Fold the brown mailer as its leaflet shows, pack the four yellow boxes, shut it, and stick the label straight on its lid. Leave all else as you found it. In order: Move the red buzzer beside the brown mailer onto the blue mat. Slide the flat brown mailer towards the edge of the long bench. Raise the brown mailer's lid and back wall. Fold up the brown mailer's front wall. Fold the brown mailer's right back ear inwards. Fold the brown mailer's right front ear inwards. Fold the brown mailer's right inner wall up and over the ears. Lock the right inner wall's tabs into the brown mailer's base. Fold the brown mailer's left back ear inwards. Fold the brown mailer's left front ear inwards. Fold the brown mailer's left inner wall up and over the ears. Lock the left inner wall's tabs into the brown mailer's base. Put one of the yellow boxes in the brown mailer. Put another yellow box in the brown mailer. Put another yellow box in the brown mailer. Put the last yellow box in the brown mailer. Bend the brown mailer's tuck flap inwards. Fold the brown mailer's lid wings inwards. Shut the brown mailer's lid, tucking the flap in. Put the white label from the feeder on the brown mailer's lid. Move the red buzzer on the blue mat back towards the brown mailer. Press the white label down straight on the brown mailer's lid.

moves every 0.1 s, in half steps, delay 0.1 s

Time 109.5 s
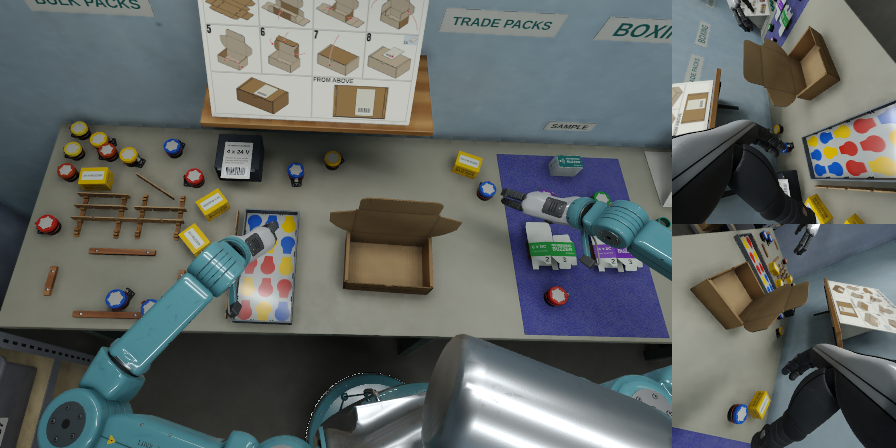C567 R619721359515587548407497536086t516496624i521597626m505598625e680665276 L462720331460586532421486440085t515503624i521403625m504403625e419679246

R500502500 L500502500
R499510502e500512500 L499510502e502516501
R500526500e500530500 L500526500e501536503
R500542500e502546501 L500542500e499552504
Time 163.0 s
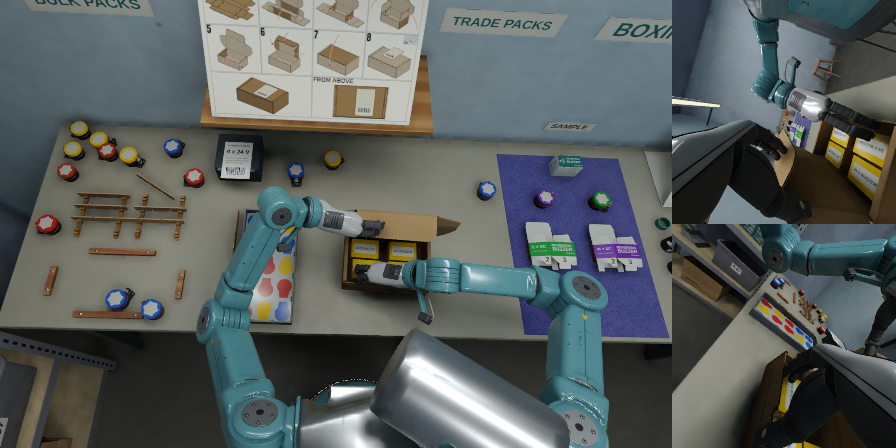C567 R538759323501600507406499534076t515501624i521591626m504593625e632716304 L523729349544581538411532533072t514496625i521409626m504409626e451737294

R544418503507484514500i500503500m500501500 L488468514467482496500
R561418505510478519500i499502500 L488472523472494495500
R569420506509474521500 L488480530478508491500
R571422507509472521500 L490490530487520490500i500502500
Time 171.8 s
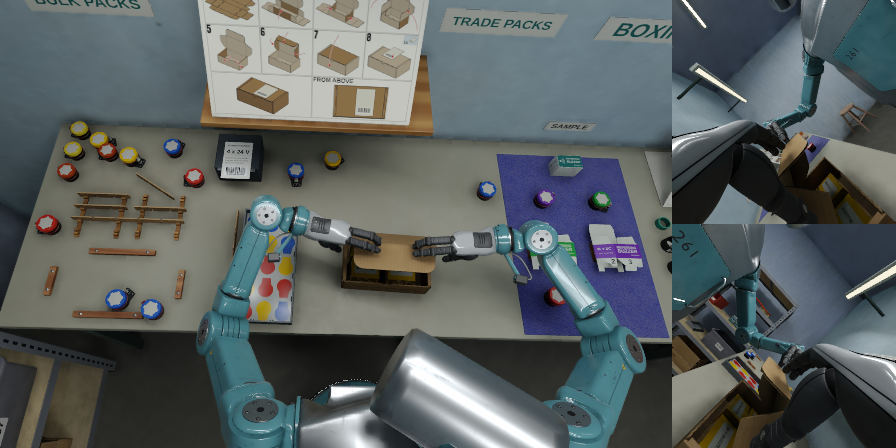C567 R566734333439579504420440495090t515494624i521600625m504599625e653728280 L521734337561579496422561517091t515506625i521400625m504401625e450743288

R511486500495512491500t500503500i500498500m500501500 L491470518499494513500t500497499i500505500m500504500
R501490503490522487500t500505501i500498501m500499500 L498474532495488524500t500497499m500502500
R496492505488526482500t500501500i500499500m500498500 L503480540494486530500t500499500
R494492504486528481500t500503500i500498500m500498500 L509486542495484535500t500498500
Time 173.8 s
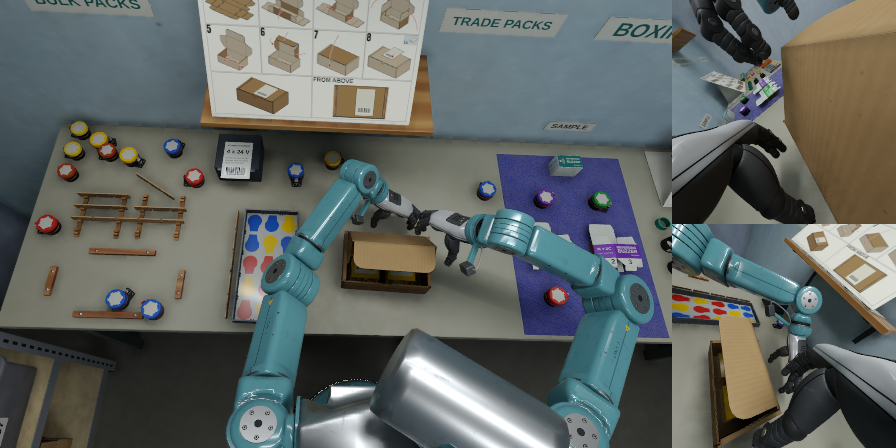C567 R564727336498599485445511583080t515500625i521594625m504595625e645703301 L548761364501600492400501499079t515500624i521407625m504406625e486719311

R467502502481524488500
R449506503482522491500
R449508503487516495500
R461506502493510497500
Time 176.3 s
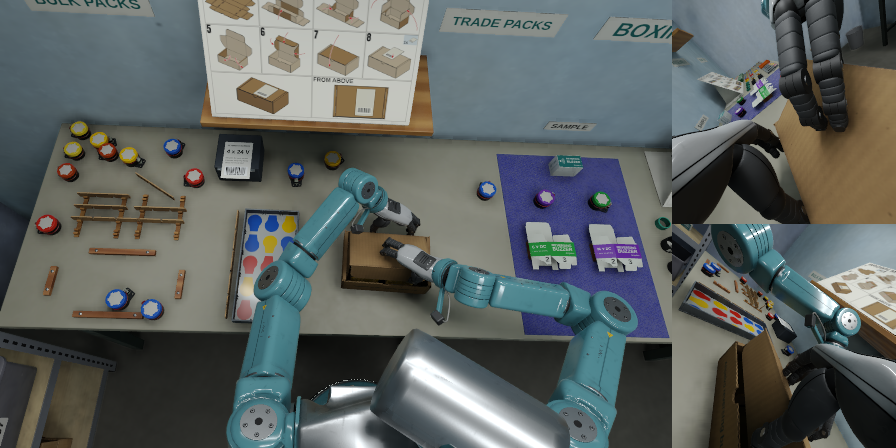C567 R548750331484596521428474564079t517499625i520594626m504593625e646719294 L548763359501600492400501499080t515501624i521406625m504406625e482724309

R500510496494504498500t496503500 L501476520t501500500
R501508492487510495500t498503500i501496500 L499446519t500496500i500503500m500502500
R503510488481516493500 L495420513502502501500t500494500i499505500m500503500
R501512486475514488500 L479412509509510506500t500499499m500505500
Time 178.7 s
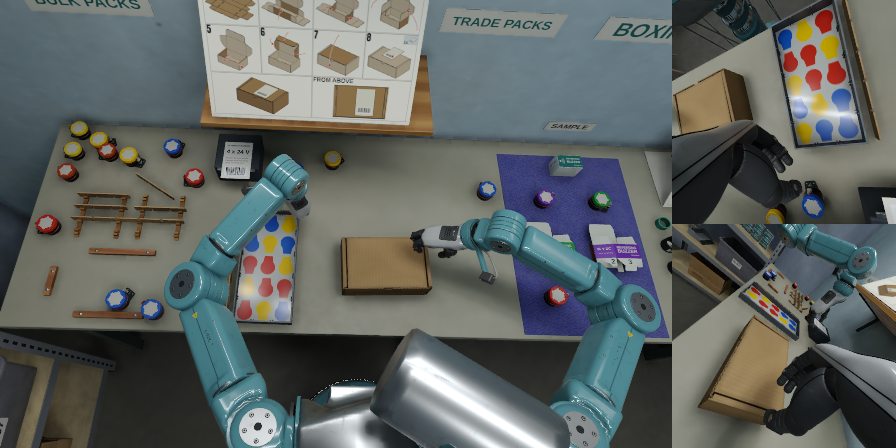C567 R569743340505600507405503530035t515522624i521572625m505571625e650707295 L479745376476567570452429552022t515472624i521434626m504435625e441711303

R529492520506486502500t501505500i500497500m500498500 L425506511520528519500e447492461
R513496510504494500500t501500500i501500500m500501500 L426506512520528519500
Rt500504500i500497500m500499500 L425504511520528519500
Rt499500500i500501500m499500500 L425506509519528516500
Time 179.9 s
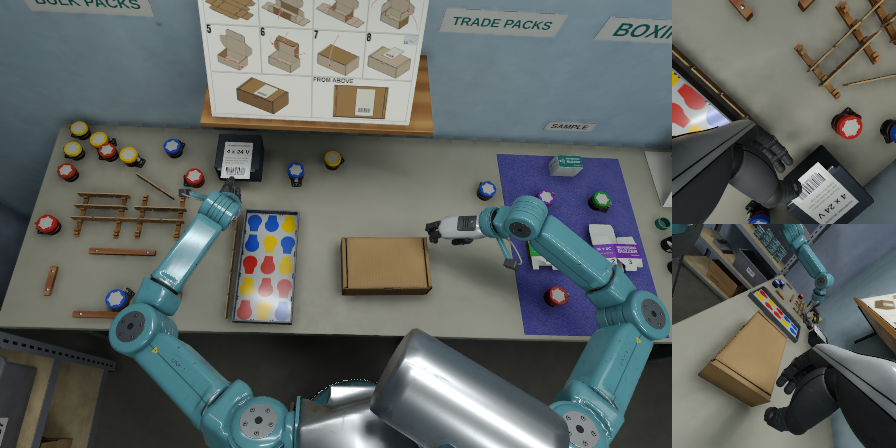C567 R576741346503599512402501519031t515524624i521570625m504570625e652707293 L443756386500534594501406534023t515472624i521434626m504434625e421713284

hold
L500500500
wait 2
L500500511500502500500i500501500
L500500522t500496499i500504499m500501500
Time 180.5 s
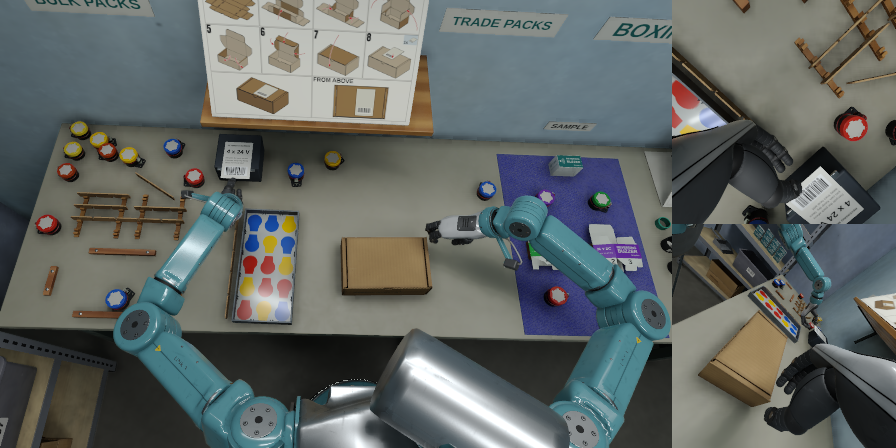C567 R576741346503599512402501519031t515524624i521570625m504570625e652707293 L443759386500534594500406534023t515472624i521434626m504434625e422714284

L500500532t500499500i500502500m500502500
L499500534t500499500i500501500m500501500
L499498530t500496499i500503499m500501499
L500498522t500501500i500501500m499500500
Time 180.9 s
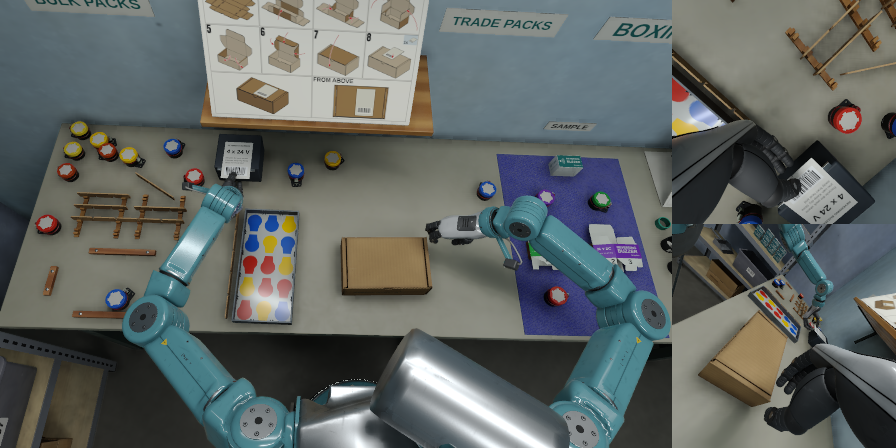C567 R576741346503599512402501519031t515524624i521570625m504570625e652707293 L443759392501534594500406534019t515470624i521437625m504436625e425714289

L500500511t500498500i500502500m500501500
Lt500495499i500504499m500502500
Lt500501501i500498500m500501500
Lt500500501i500501500
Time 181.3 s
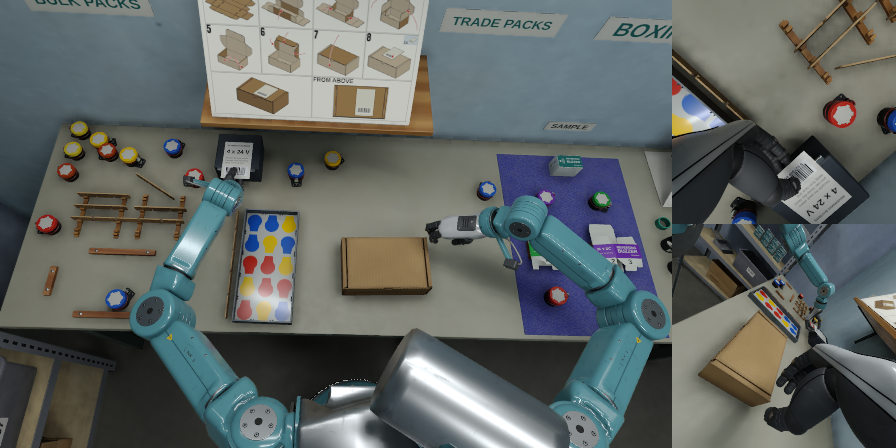C567 R576741346503599512402501519031t515524624i521570625m504570625e652707293 L443759395501534594501406534014t515467623i521440625m504437625e427714291

Lt500502501i500499501m500501501
Lt500496500i500503500m500504500
Lt500495500i500504500m500505500
Li500504500m500505500
Lt500496500i500504500m500505500
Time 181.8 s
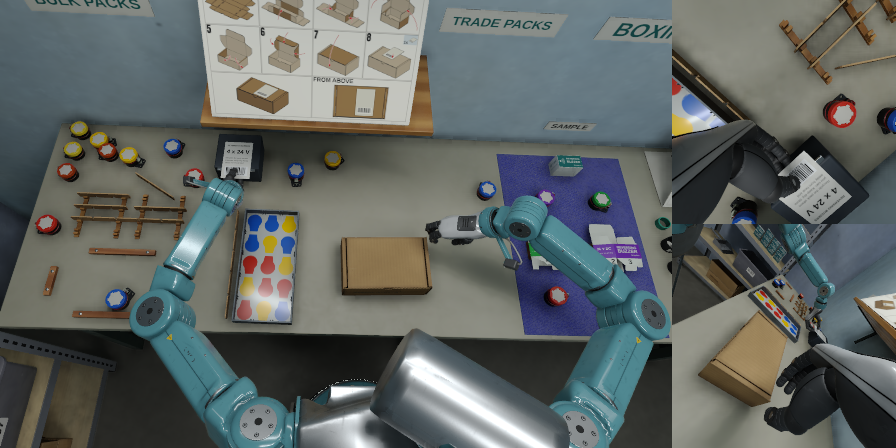C567 R576741346503599512402501519031t515524624i521570625m504570625e652707293 L443759395501534594501406534010t515465624i521441625m504440625e427714291

Lt500496500i500504500m500505500
Lt500496500i500504500m500505500
Lt500496500i500505500m500505500
Lt500498499i500501499m500500499
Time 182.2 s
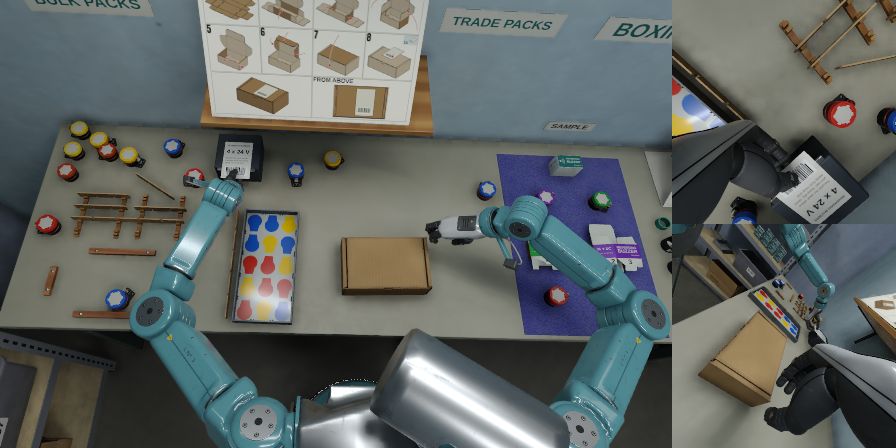C567 R576741346503599512402501519031t515524624i521570625m504570625e652707293 L443759395501534594501406534000t515461625i521446625m504446625e427714291

Lt500494497i500502498m501501498
Lt501490496i500504497m501502498
hold
hold
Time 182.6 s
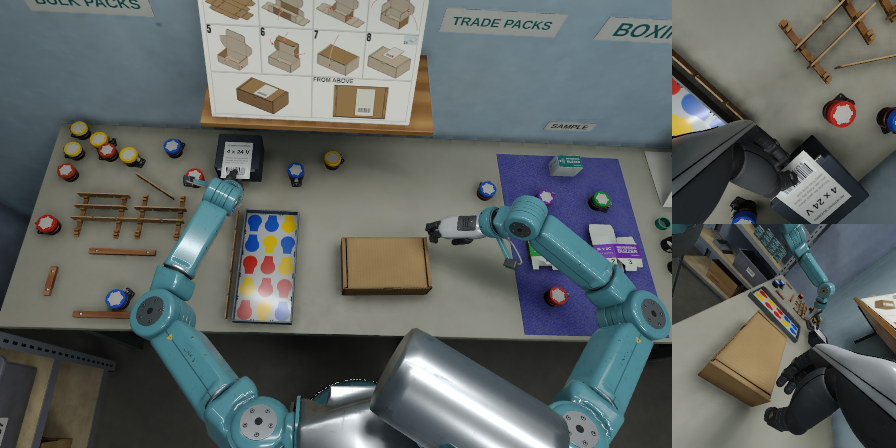C567 R576741346503599512402501519031t515524624i521570625m504570625e652707293 L443759395501534594501406534000t515460624i521447625m504447625e427714291

hold
hold
hold
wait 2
L500488500
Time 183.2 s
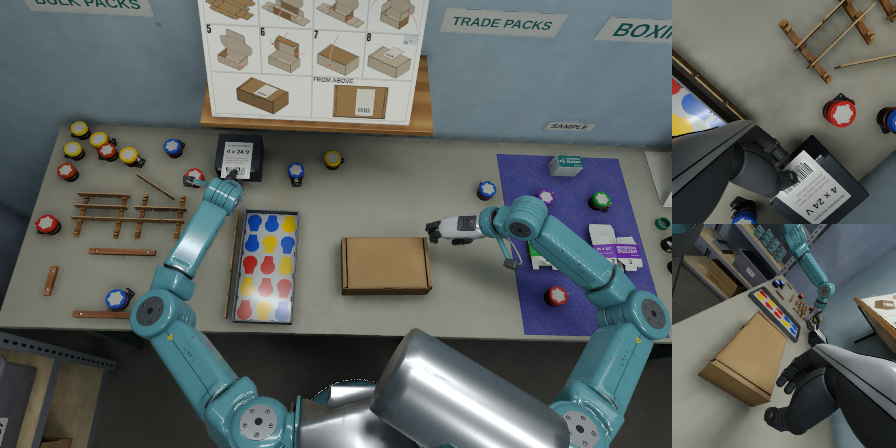C567 R576741346503599512402501519031t515524624i521570625m504570625e652707293 L443759395501534594501406534000t516459624i521447624m505447625e427714291

L499474497
L499456497
L500442494
L511422489
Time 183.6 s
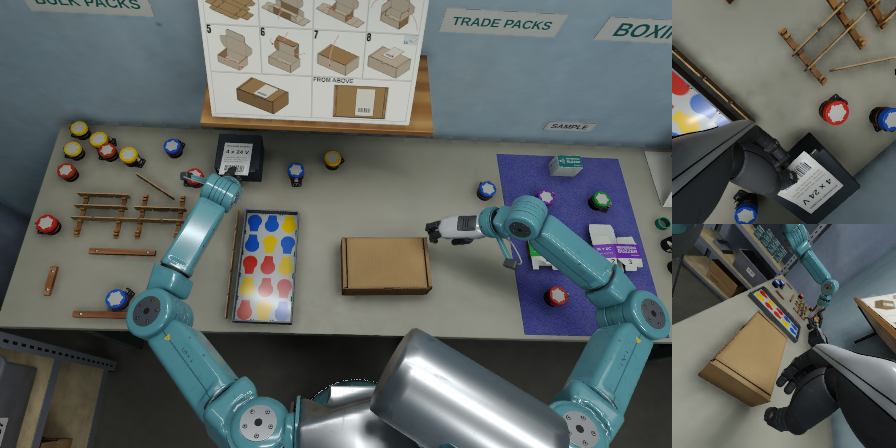C567 R576741346503599512402501519031t515524624i521570625m504570625e652707293 L443752395501534594501406534000t516459624i521447624m505447625e427713291

L525414482498500499500
L552434467496500499500
L577466453494500500500
L591488446494500500500
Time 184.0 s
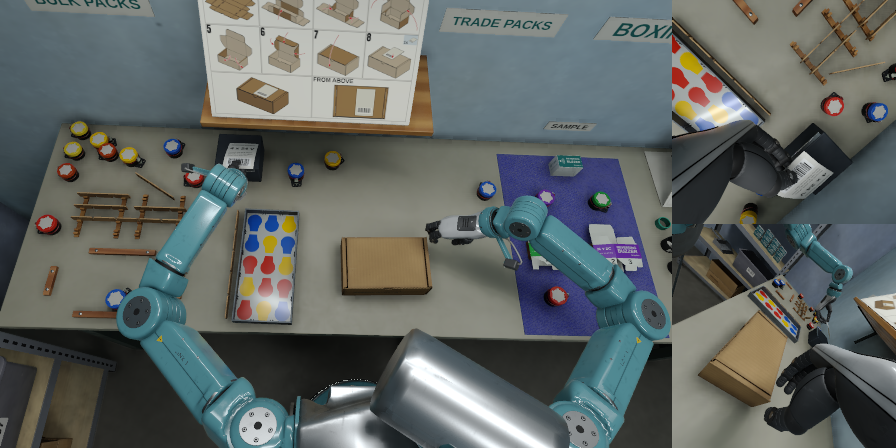C567 R576741346503599512402501519031t515524624i521570625m504570625e652707293 L451738389501536593500407536000t516459624i521447624m505447625e424707291

L597496446492498499500
L598498444492498499500
L598498444493500497500e522500522
L596498444494500498500
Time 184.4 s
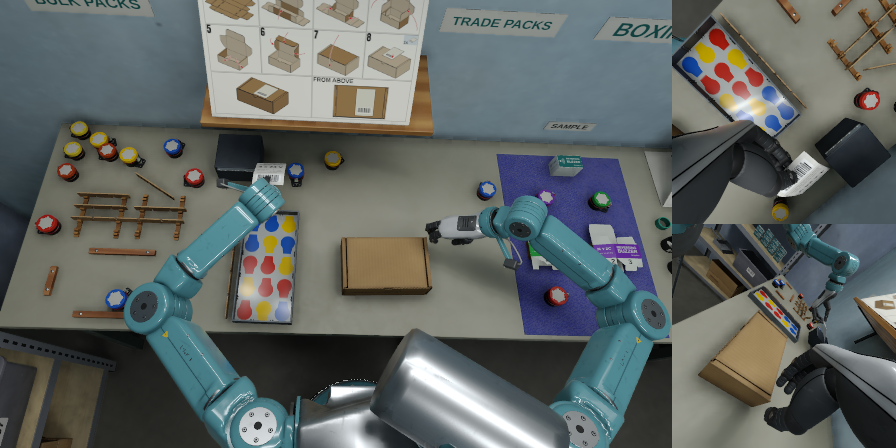C567 R576741346503599512402501519031t515524624i521570625m504570625e652707293 L471737377500540591499409540000t516459624i521447624m505447625e427708293

L595496445494498500500
L597496446492498499500
L597496446492500499500
L596498444492500499500
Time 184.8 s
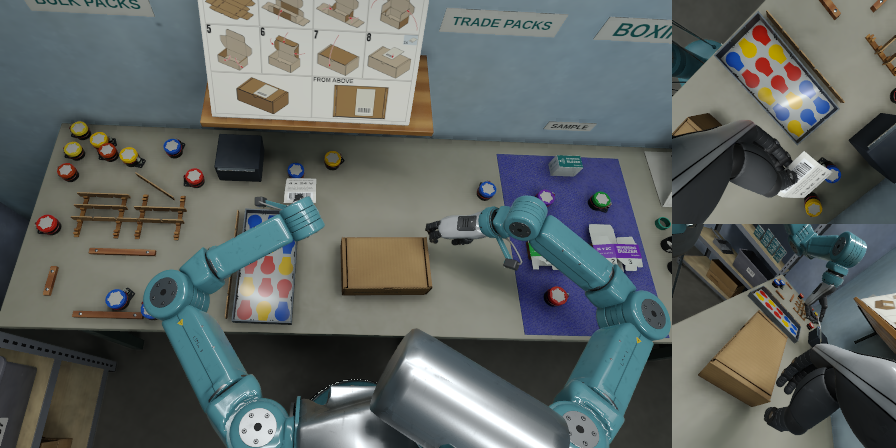C567 R576741346503599512402501519031t515524624i521570625m504570625e652707293 L491736365499545589498411545000t516459624i521447624m505447625e434709299

L596498444492498499500
L595496445493498497500e566492539
L595496445493500497500e564466540
L595496445494500500500e566446539
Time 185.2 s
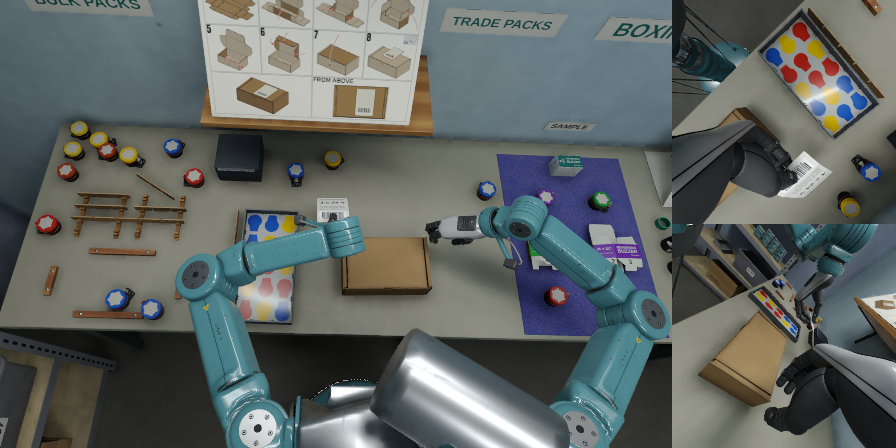C567 R576741346503599512402501519031t515524624i521570625m504570625e652707293 L511735353499549587497413549000t516459624i521447624m505447625e447709307

L595496445494498500500e576448537
L596496444492498499500e581452530
L593498445492500499500e585454523
L590496448492500499500e584452516
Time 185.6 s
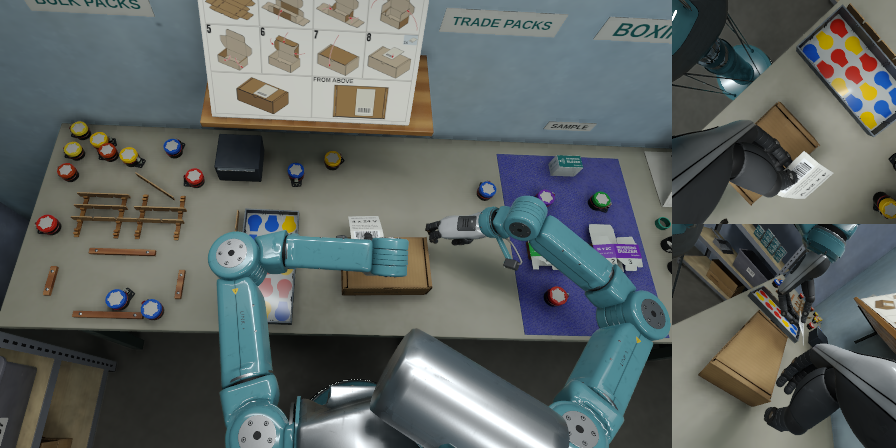C567 R576741346503599512402501519031t515524624i521570625m504570625e652707293 L531735341498553585496415553000t516459624i521447624m505447625e463699315

L585498450493500497500e582452509
L564498463494500498500e563466504
L539498477t502493497i499504499m500503498
L517498490498500499500
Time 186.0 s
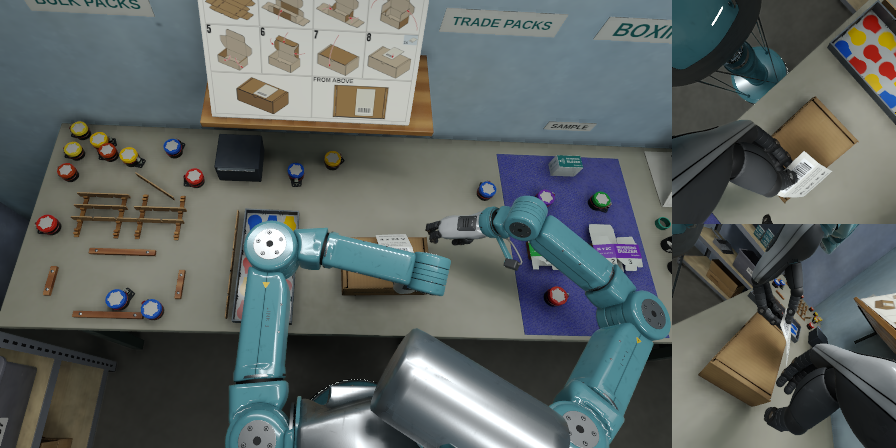C567 R576741346503599512402501519031t515524624i521570625m504570625e652707293 L546734332498557582496418557000t516459623i521447624m505447625e480689317

L506500496
hold
hold
hold
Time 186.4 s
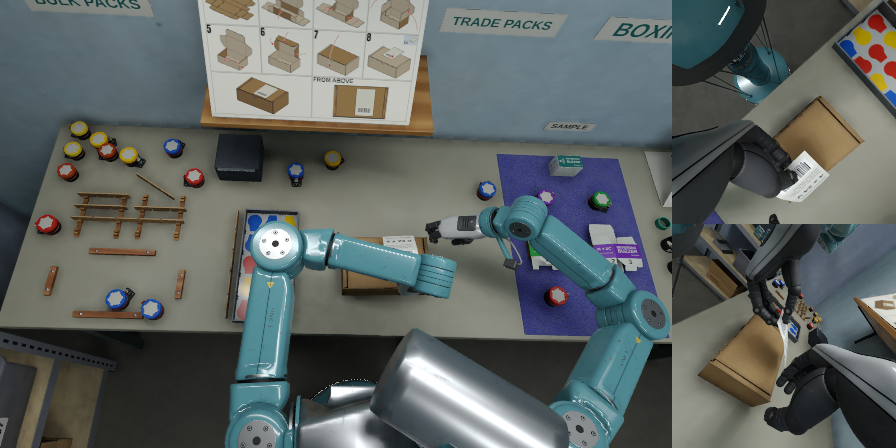C567 R576741346503599512402501519031t515524624i521570625m504570625e652707293 L548734331498557582495418557000t516459623i521447625m504448624e482689317

L499508502500500504500
L499518502499498508500
L500528504499498513500
L500534504499498513500
L501538498
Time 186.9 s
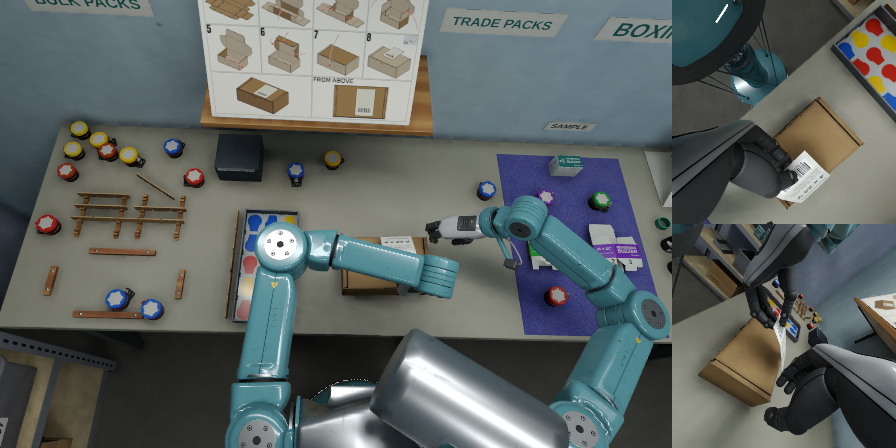C567 R576741346503599512402501519031t515524624i521570625m504570625e652707293 L547738331495557582499418557000t516459623i521447625m504448624e484690317

L501536492501500503500
L500534485
L501532481
L502530484
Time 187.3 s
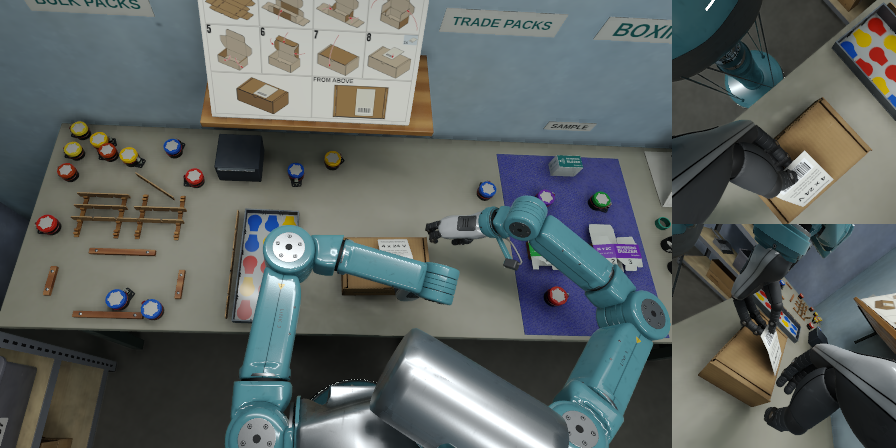C567 R576741346503599512402501519031t515524624i521570625m504570625e652707293 L547745330492557582502418557000t516459623i521447625m504448624e487694317

L501528487
L499526491
L499522493
L500514496
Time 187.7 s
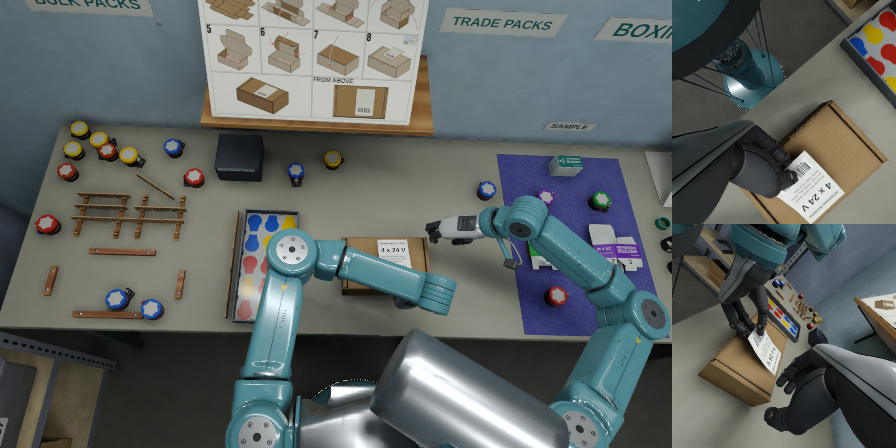C567 R576741346503599512402501519031t515524624i521570625m504570625e652707293 L548751327492557582502418557000t516459623i521447625m504448624e487698316

hold
hold
hold
R487502501500498500500
